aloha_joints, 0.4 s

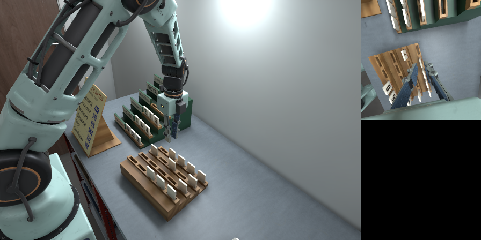R joints 7 36 30 109 -26 42 -58, 474 138 976, -1 1 -100, 99 10 -1, 22. Torso joints 450. Base. Camera 84 -370 1511, 52 62 -58, 78 -62 5
[0.122, 0.635, 0.530, 1.903, -0.452, 0.728, -1.008, 0.16, 0.450, 0.000, 0.000, 0.000]

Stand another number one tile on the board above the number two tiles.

[0.126, 0.666, 0.502, 1.926, -0.483, 0.677, -1.014, 0.16, 0.450, 0.000, 0.000, 0.000]
